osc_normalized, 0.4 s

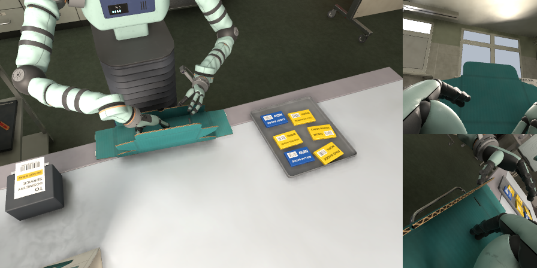R 512 -37 793, 7 2 -100, 0 100 2, 81, tips 13 -8 103, 18 89 104, 5 91 105. L 490 84 859, 49 -80 -34, -77 -21 -60, 81, tips 17 9 103, 18 -88 105, 3 -90 105. Base. Camera 1071 -92 1541, -55 23 -81, 34 94 3

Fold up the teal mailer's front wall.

[0.000, 0.000, 0.000, 0.000, 0.000, 0.000, -0.75, 0.000, 0.000, 0.000, 0.000, 0.000, 0.000, -0.004, -0.007, -0.005, 0.086, -0.003, -0.042, 0.000, 0.000, 0.000, -1.00, -0.013, 0.002, 0.002, 0.000, 0.000, 0.000, 0.000, 0.000, 0.000, 0.000, 0.000, 0.000]
